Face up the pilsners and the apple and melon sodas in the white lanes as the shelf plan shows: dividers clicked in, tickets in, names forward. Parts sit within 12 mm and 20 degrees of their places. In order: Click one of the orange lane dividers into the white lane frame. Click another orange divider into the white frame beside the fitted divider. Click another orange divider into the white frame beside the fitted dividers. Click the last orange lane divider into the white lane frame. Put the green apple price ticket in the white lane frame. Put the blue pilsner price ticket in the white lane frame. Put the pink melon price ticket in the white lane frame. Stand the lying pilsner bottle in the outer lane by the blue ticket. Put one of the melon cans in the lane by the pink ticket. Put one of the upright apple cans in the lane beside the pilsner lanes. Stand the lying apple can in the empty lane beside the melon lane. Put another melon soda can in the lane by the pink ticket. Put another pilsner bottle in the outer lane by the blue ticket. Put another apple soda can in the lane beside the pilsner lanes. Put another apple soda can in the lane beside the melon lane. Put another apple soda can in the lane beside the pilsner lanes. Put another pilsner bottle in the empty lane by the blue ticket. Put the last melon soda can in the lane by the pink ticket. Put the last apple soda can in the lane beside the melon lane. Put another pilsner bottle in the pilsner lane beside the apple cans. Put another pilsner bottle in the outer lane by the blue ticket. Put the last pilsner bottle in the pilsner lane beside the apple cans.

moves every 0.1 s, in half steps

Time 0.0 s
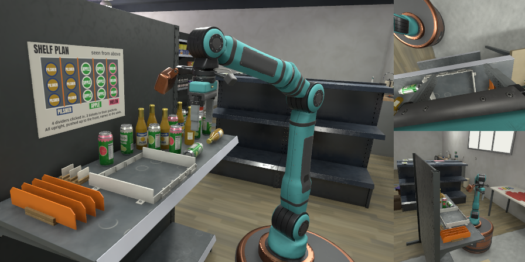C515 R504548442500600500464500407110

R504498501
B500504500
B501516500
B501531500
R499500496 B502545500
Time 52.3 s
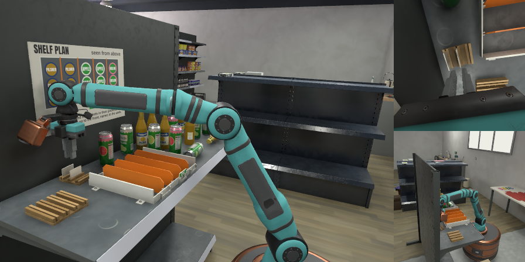C515 R387592475500600500595500468014

R504578501
R504568501
R504542501
R504518501500500500497
hold
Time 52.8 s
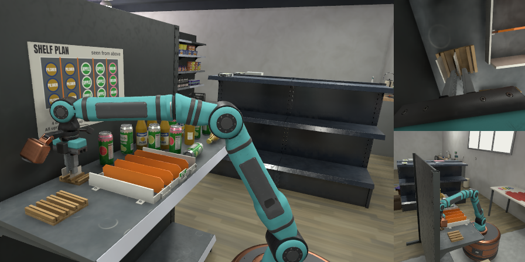C515 R388606475500600500595500468011

R502498502500500500489
hold
hold
R502498500
R504494501
R506474499500504500500
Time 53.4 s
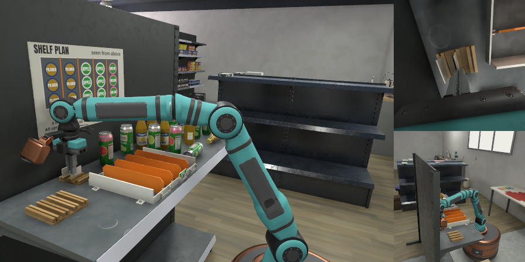C515 R387606475500600500595500468002

R513450498500510500500
R533432497502530500500
R555430493502552500500
R571436490502570498500
R580444490502576498500
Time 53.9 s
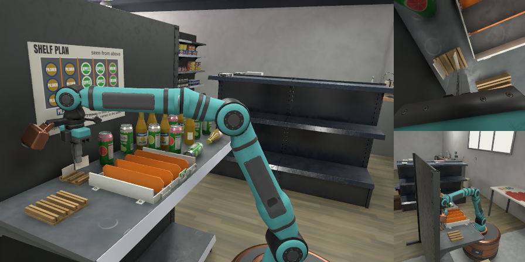C515 R396593474501600501582500443002

R580458490503578496500
R582466488503578496500
R580476488503578496500
R580484488503578496500
R580490488501578496500
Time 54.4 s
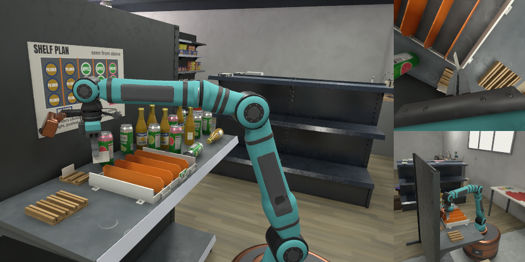C515 R413586471504600501533500405002

R580492488501580496500
R582492488501580496500
R580492486499580496500
R580492486499578496500
R580492488499578496500
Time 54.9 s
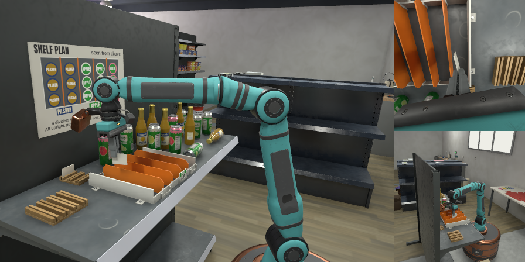C515 R431585468507600498470500405002

R580492486499578496500
R578492485499578496500
R578492485497578495500
R578494487496578497500
R578494487496578497500
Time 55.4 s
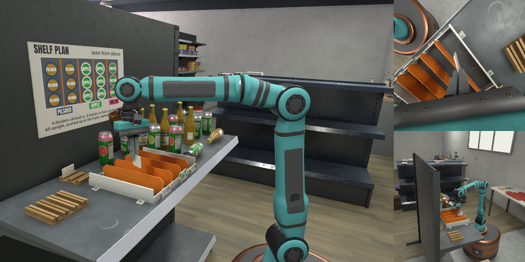C515 R449584465506599491419500441002

R578496485496578497500
R577500485496580497500
R578504487496580499500
R576508487496578499500
R576514489496576499500
